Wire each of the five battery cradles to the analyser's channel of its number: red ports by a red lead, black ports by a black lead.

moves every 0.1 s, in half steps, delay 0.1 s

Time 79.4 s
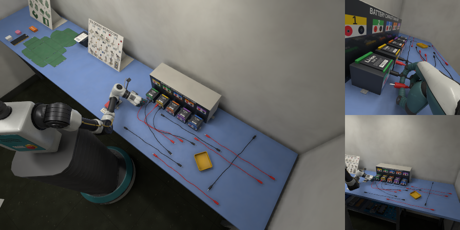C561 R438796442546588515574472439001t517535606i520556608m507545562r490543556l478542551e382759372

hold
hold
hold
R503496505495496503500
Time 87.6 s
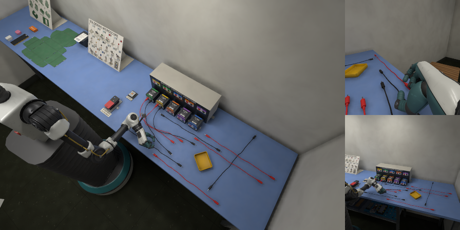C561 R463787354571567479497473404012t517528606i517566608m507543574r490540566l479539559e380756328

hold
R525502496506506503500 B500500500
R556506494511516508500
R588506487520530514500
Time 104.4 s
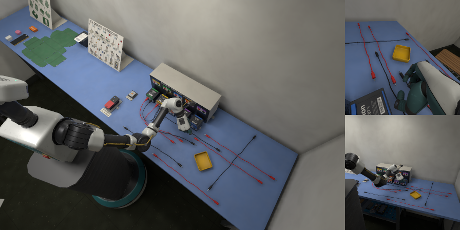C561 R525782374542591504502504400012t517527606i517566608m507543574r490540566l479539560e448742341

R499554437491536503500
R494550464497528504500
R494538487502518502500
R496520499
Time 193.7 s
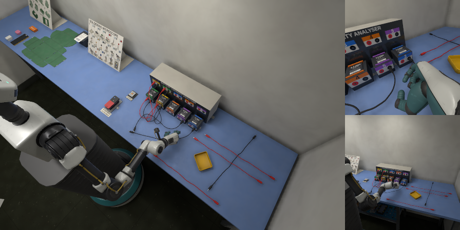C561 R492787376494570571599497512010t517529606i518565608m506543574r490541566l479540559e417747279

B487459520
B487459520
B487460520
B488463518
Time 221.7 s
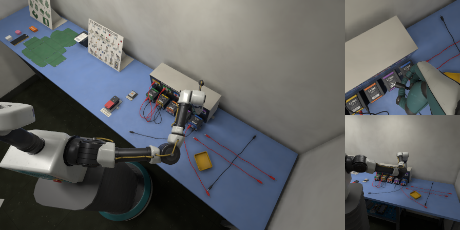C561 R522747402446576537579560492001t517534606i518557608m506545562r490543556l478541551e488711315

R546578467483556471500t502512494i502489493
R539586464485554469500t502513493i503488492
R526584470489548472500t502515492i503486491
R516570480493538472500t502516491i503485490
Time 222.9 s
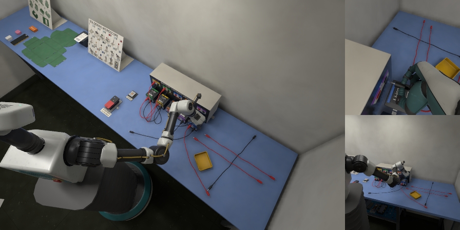C561 R538772397506589545575526439002t518534606i519556608m506546562r490543556l478542550e473734321

hold
R498494500
R500494500
hold
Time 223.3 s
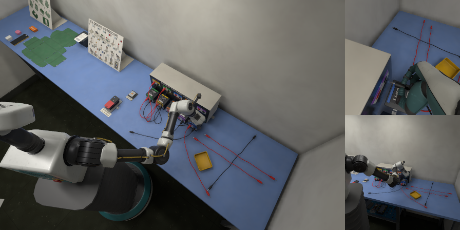C561 R538772397506589545575526439001t518534606i519556608m506545562r490543556l478542550e473734321

hold
hold
R504498503495500503500
R509498506493500505500
R508496510495500505500
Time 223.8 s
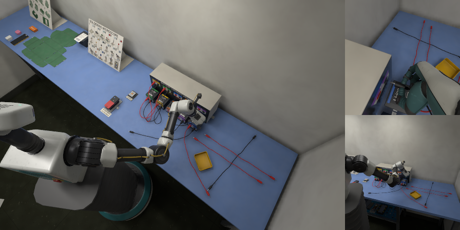C561 R538772397505590544574526438001t518534606i519556608m506545562r490543556l478542550e473734324

R505496509
R503496507
R503496507
hold
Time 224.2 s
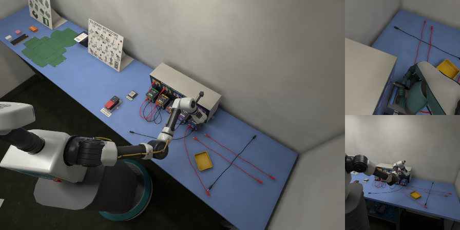C561 R540773399503591542574526438001t518534606i519556608m506545562r490543556l478542550e472733328

Rt501508496
Rt501507497
hold
hold
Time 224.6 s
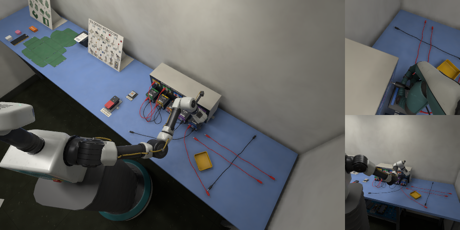C561 R540772399503591542574526438001t518534606i519556608m506545562r490543556l478542550e472733329

hold
hold
R496496501503500496500t501510495i502491494l500499501
R495494503505502493500t501511495i502490494
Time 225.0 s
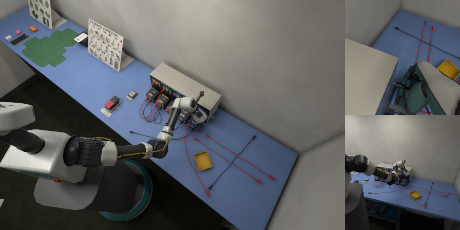C561 R540772399504590543574526438001t518534606i519556608m506545562r490543556l478542550e472733328

R497494506505502495500i502489494
R501494508t501512494i501487493
R502492511t502514493i501485490
R504492513t502516492i499482487
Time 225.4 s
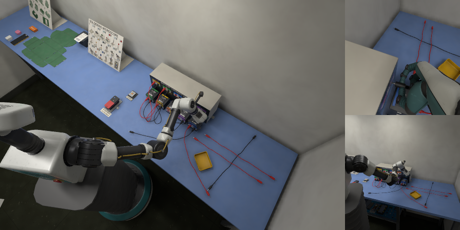C561 R541772400507589545574526438000t517536605i522557609m506545562r490543556l478541551e471734329

R504494513t504518490i501480485
R504496515t505520488i504479484
R505496517t506522487i505478483
R505496517
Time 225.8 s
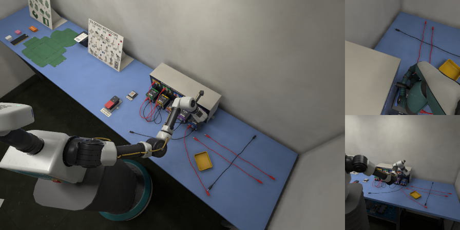C561 R541772401507589545574526438000t516536605i519557608m506545562r490543556l478541551e471734331

R507494517
R508492522
R508492524t505522486
R510492524
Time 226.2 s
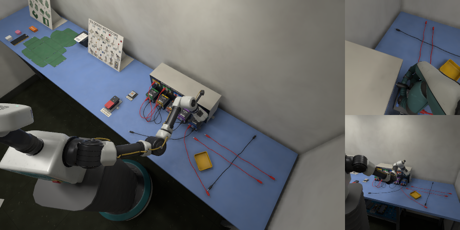C561 R542772402507589544574526438000t515536605i518557608m506545562r490543556l478541551e470733333

R506492521
R503492517502498498500
R499494506507500493500
R493496493512502490500
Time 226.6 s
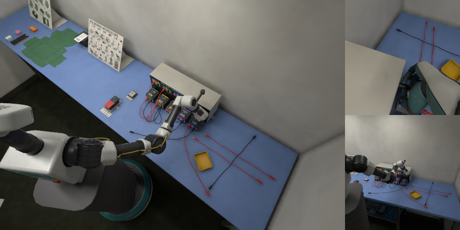C561 R543772404507589545574526437000t513537605i518557608m506545562r490543556l478541551e469733336

R491496492510502492500
R492494497505500497500
Rt506520487i505479485
Ri505478484
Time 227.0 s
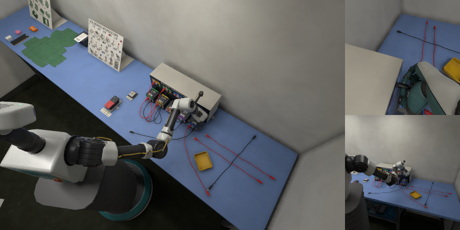C561 R543772403512586550574526438000t515536605i518557608m506545562r490543556l478541551e471735329

Rt505522485
Rt503512494i503487493
Rt499500500i500499500
Rt500498500i500502500
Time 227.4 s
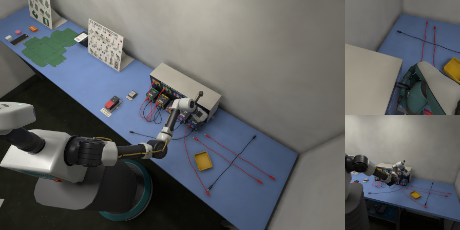C561 R543772403512586550574526438000t515536606i518557609m506545562r490543556l478541551e470735329

Rt500496500i500504499
Rt501494501i500506498m500499503r500499502l500500501
Rt502494500m500499506r500500504l500500503
Rt502498500m500500507r500499505l501499503
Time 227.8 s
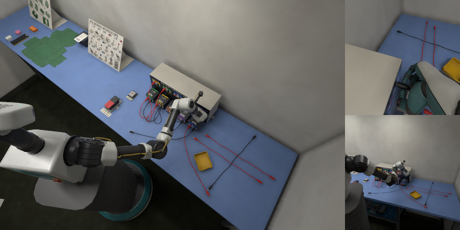C561 R542772403512586550574526438009t515530606i518564608m506544565r490543558l478541552e471735328

Ri499500500m500500506r500497505l501498505
R495498495498498502500i500499500m500500506r500497504l501499503
R492500490495496503500t501501500r500498503l500500503
R488500488495492503500r500500502l500500502
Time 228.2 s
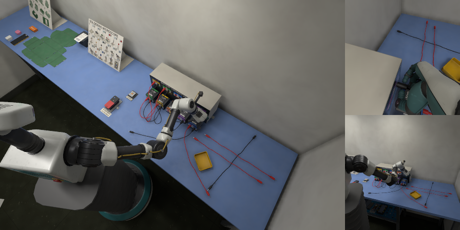C561 R542772402510587549575526439009t517530606i518564608m507544573r490540563l478540557e471735328

R486500487495492505500m500500502r500500502
R488500490495494505500
R493498495r500500502l501500501
hold
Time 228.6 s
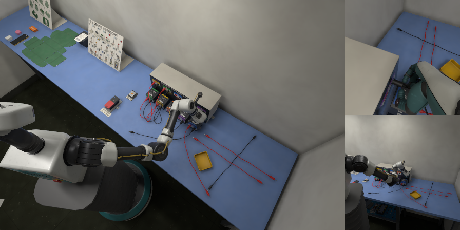C561 R540773400506588547577526441008t518531606i518564608m507544574r490540565l478540558e472734325

hold
Rt500504500i500495500l500499501
hold
Rt500504500i500495500
Ri501495500
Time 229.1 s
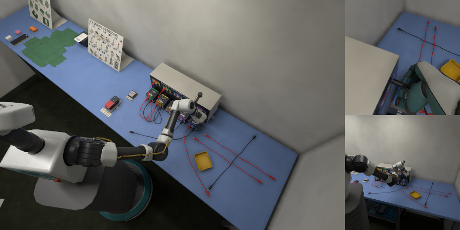C561 R540773400506588547577526441003t518534606i518560608m507544574r490540566l479539560e472734325

Rt500502500i500501500
Rt500499500i500499499
R496496499t501506496i502491495m500500498r500501498l500500499
Rt502515491i504482490m500500497r500500497l501500497
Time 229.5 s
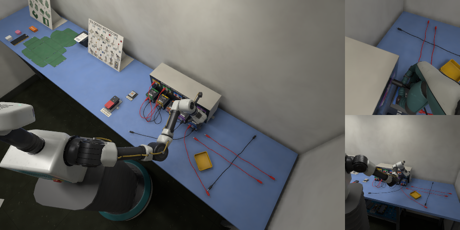C561 R540773400506588547577526441002t517535606i518560608m507544575r490540566l479539560e472734325

R498496500t503522486i505478485m500500497
R501494506i504480486m500500497r500500497l501501497
R504490513500498498500t503518489i504484490m500500497r500500497l501500497
R507490516m500500497r500500497
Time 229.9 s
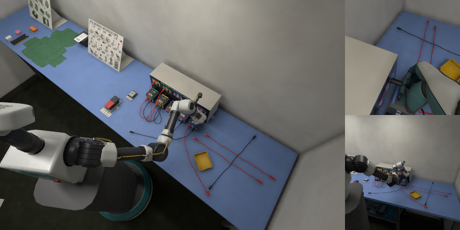C561 R539774400505588546576526441000t518541603i520551604m507544571r490540563l479539557e472735325

R509490518t503518488i504483489m500500497r500500497l500500498
R509490518t503519486i504482487m500500497r500500497l500500498
R510490522i504481487m500500497l500500498
R512488524m500500497r500501498l500501498
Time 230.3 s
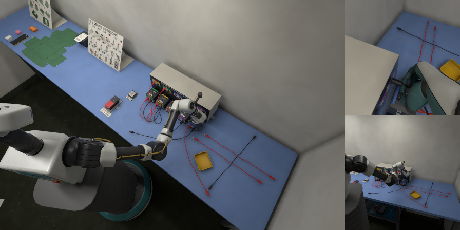C561 R540774400505589546577526441000t517541604i520551605m507544567r491540559l479539554e471735328

R514488527t504520486m500500497
Rr499501499
Rm500501498r499501499l500501499
R507490516
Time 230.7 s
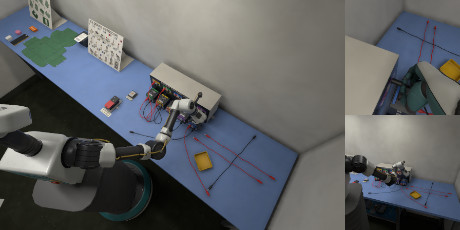C561 R540774400506589546576526441000t517542605i520551606m507544564r490541558l479540552e470735329

R501492504r500501499l500501499
R500492502i505480486r500501499
hold
Rt504521485r500502499
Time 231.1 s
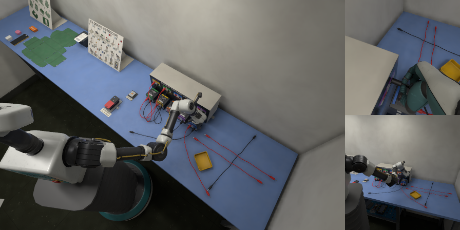C561 R540774400506588546577526441000t517541605i520550606m507545563r490542556l478541551e472735325

hold
Ri505480485
Rt504519487i504483487m500500501r500500501l500500501
Rt502508494i502495495m500500502r500499502l500500503
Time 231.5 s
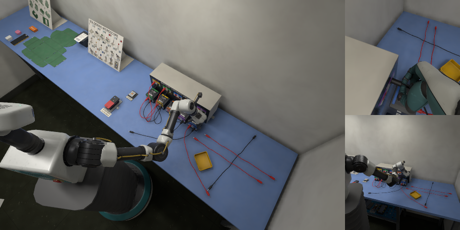C561 R540774400506588546577526442000t517541605i520550606m507545563r490543556l478541551e472735325

Rt501494500i499509500m500499506r500498505l501498507
Rt500488501i498515501m499499510r500498508l500499505
Rt500485502i498516502r500498507l500499503
Rt500491502i498515503l500500502
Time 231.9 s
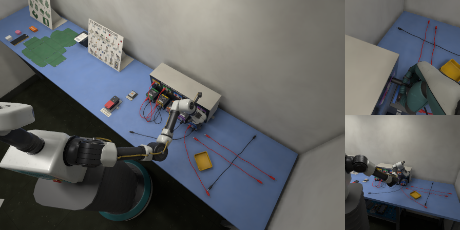C561 R539774401505588547577526442000t518537605i519555605m507544569r490541561l478540556e472735326

Ri499509502m500500502r500500502
Ri500500501
R495488493498498502500t500501500i500496500r500500501l501500501
R495474485493492507500m500500501
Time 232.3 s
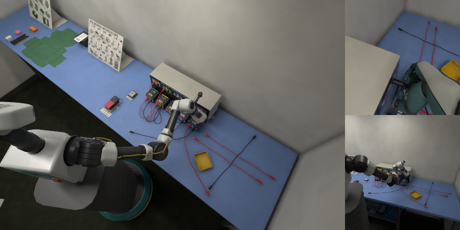C561 R540773401505588547577526442014t518528607i517570609m506544574r490540565l478540558e472734326

R495466473485482514500
R496470463478470519500l500499501
R502478454476458522500
R509486447476448522500
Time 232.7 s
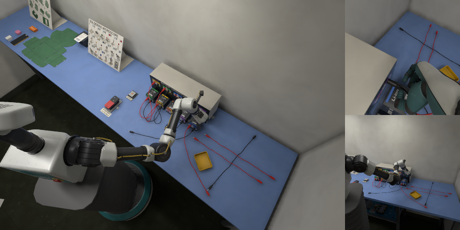C561 R539768395490593536583528451010t518529607i517566608m506543574r490540566l479539559e478727321

R514492444478442521500
R513500447482440519500
R508506457489438518500
R500514465495434515500
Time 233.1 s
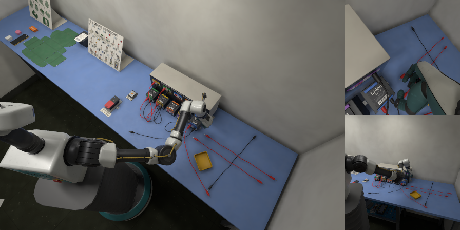C561 R541768383466593513592536483010t518529607i517566608m506543574r490540566l479539560e484719315

R493526470502434514500
R487538469504436513500
R480550464510436514500
R472560461516438515500
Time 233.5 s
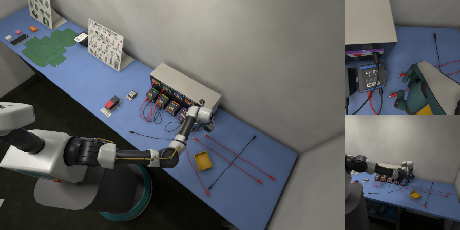C561 R540775376455589495586545525010t518529607i517566608m506543574r490540566l479539560e487715308

R472560463524442512500
R479544472533450506500
R487526480539460499500
R493516484541468495500
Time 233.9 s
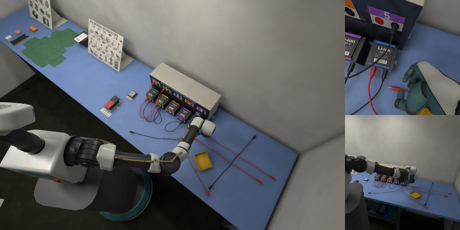C561 R535786370451587493565542563010t518529607i517566608m506543574r490540566l479539560e489708300

R492514488541476489500
R490520490539484485500
R487526492536496482500
R489532492532506481500
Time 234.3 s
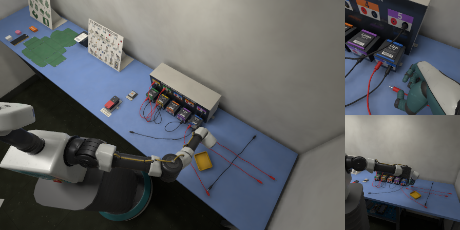C561 R535791368459590511556516581010t518529607i517566608m506543574r490540566l479539560e491701295

R491526494523508484500
R492512497
hold
hold
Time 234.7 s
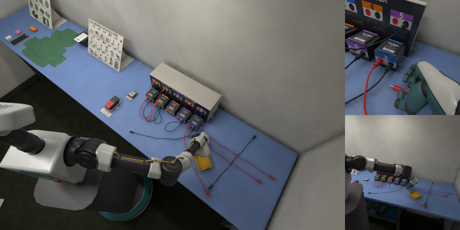C561 R534796367467591524560500580010t518529607i517566608m506543574r490540566l479539560e490701294

hold
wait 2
R496494501
hold
hold
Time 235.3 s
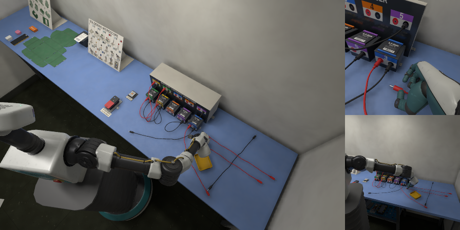C561 R534796368467591524560501580010t518529607i517566608m506543574r490540566l479539560e490701294

R496494499
hold
R496496499500502498500
R496510499500504498500
R496526501502506500500
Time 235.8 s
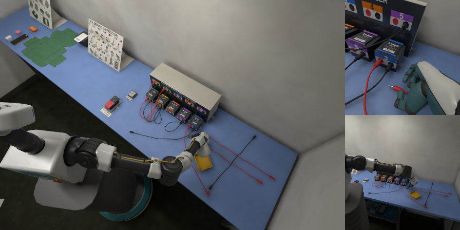C561 R534796368468592524561500579010t518529607i517566608m506543574r490540566l479539560e490702293

R495532503
R497526504
R498514502
R496504499498502498500
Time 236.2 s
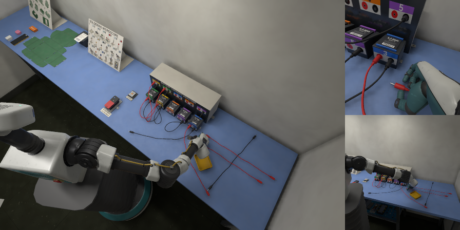C561 R534803368468591526562500578010t518529607i517566608m506543574r490540566l479539560e487712292

hold
hold
hold
Rt500504500i501494500
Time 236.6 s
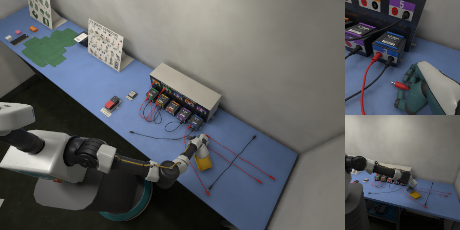C561 R534803368469591526563500578010t518529607i517566608m506543574r490540566l479539560e487712292

hold
Ri501494500
Rt500502500i501494500
Ri501494500
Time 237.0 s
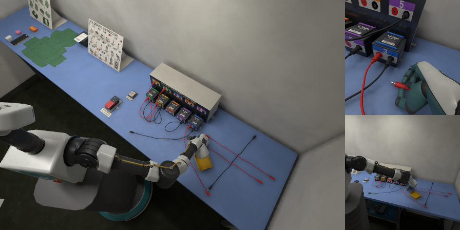C561 R534803368469591526563500578003t518533607i518559609m506543574r490540566l479539560e487712292

Rt500498499i500497499
Rt501504497i501495496m500500499r500500499l500500499
Rt501511493i502490492m500500497r500500497l501500497
Rt502517491i503486490
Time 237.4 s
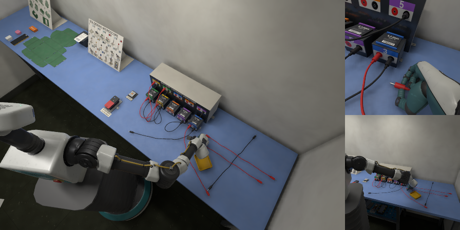C561 R534803368469591526563500578001t518534605i519556607m506544573r490540565l479539559e487712292

Ri502487492m500500497r500500497l501501497
R496490501495500503500t501516492i502485491m500500497r500500497l501500497
R497480504484504509500m500500497r500500497
R499472506477510514500m500500497r500500497l500500498
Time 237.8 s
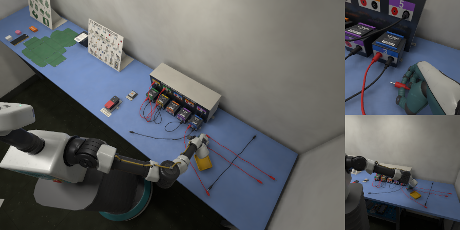C561 R534802368466591522564505577000t517535606i520556607m506544569r490540561l480539555e487711292

R503468507473518514500m500500497r500500497l500500498
R507466505474524512500
R511466504474532508500t503515491m500500497r500501498l500501498
R515464505477540506500
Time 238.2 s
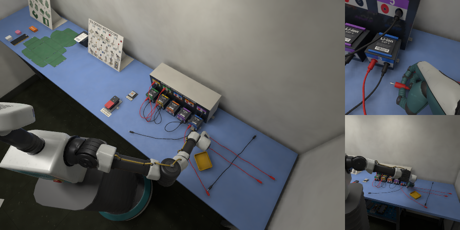C561 R535797369461591512572522566000t517535606i520556607m506544566r491540559l479539553e488708293

R518466501477546502500
R522466502480548499500m500501498r499501499l500501499
R524466500483552495500
R527464499486558489500
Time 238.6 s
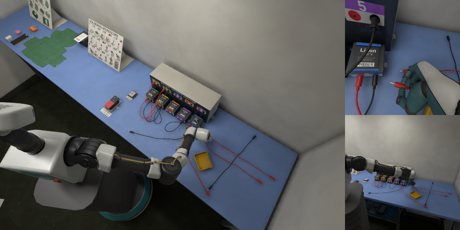C561 R540791369463593510588531536000t517535606i520556607m506544564r490541557l479541552e489706295

R527464495489560484500r500501499l500501499
R528462491494560479500
R528460489496560475500
R529458485499560469500
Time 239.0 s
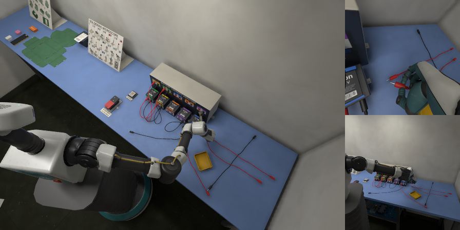C561 R548783368483597516598518490001t517535606i520556607m506545563r490542556l478542551e489707296

R528456480502560466500
R525452476505556460500
R523450474507552459500
R520446469508550455500
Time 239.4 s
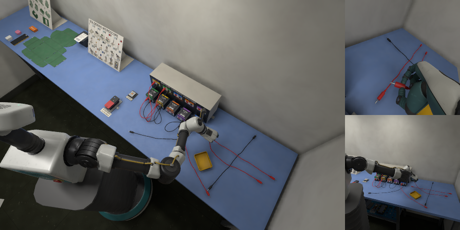C561 R555774364517597519588495452001t518535606i520556607m506545563r490542556l478542551e488711296

R516442464509548451500
R512440464509544449500
R511436459511542447500
R510434457512538445500
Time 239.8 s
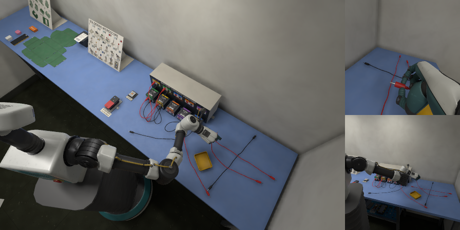C561 R560764357550585515565474429001t518535606i520556607m506545563r490542556l478542551e486716295

R508430455510534441500
R510426453506530440500
R516420454505526438500
R527410452498524439500
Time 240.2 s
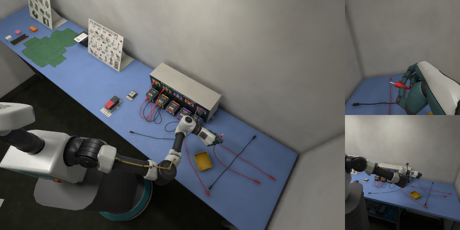C561 R564748348582557505533459415001t518535606i520556607m506545563r490542556l478542551e483720295

R538404454492522442500
R551398454487520447500
R557400455483518456500
R555396455484518465500t504516491i502485491r500501499
